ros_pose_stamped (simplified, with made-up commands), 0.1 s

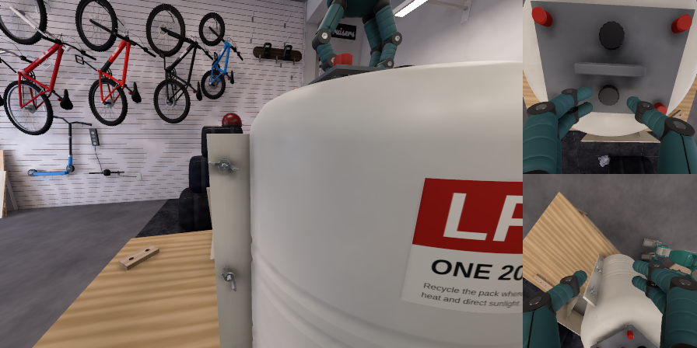R 564 -228 1190, 0 1 -100, -99 -12 0, 60, tips 0 -39 146, 12 38 146, -12 37 147. L 507 103 1158, -2 -3 -100, -69 72 -1, 44, tips 0 31 145, 12 -30 147, -12 -31 146. Base. Head 34 12. Camera 184 53 1063, 81 55 -21, 56 -83 0
right_pose: {position: {x: 0.5635, y: -0.2283, z: 1.1899}, orientation: {x: -0.748, y: 0.664, z: 0.002, w: 0.004}}
right_gripper: {position: 0.0596}
right_thumb: {thumb_x: 0.0000, thumb_y: -0.0392, thumb_z: 0.1458}
right_index: {index_x: 0.0115, index_y: 0.0376, index_z: 0.1464}
right_middle: {middle_x: -0.0115, middle_y: 0.0373, middle_z: 0.1468}
left_pose: {position: {x: 0.5072, y: 0.1031, z: 1.1583}, orientation: {x: 0.374, y: -0.927, z: 0.012, w: 0.014}}
left_gripper: {position: 0.0444}
left_thumb: {thumb_x: 0.0000, thumb_y: 0.0311, thumb_z: 0.1452}
left_index: {index_x: 0.0115, index_y: -0.0303, index_z: 0.1468}
left_middle: {middle_x: -0.0115, middle_y: -0.0306, middle_z: 0.1465}
base: {forward: 0.0000, left: 0.0000, turn_left: 0.000}
head: {pan: 0.600, tilt: 0.208}

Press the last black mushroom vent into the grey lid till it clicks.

right_pose: {position: {x: 0.5632, y: -0.2285, z: 1.1903}, orientation: {x: -0.748, y: 0.664, z: 0.002, w: 0.004}}
right_gripper: {position: 0.0597}
right_thumb: {thumb_x: 0.0000, thumb_y: -0.0394, thumb_z: 0.1458}
right_index: {index_x: 0.0115, index_y: 0.0371, index_z: 0.1464}
right_middle: {middle_x: -0.0115, middle_y: 0.0377, middle_z: 0.1468}
left_pose: {position: {x: 0.5054, y: 0.1049, z: 1.1837}, orientation: {x: 0.374, y: -0.927, z: 0.012, w: 0.014}}
left_gripper: {position: 0.0445}
left_thumb: {thumb_x: 0.0000, thumb_y: 0.0316, thumb_z: 0.1451}
left_index: {index_x: 0.0115, index_y: -0.0306, index_z: 0.1465}
left_middle: {middle_x: -0.0115, middle_y: -0.0312, middle_z: 0.1464}
base: {forward: 0.0001, left: 0.0000, turn_left: 0.000}
